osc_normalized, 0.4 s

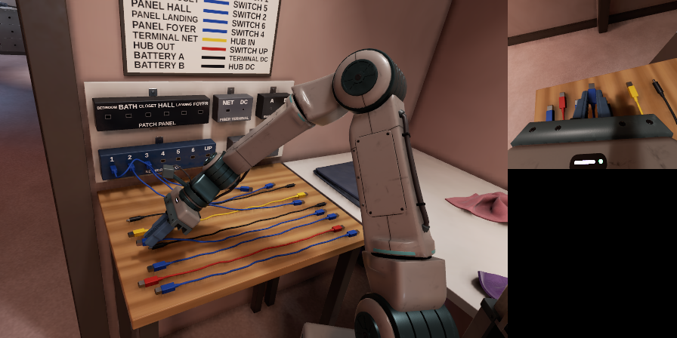R 525 -232 61, 63 32 -71, 44 -90 -1, 14. Base. Camera 300 335 555, 2 -89 -45, -99 -8 11

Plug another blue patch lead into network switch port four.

[0.016, -0.381, 0.148, -0.022, 0.064, -0.648, 1.00, 0.000, 0.000, 0.000]
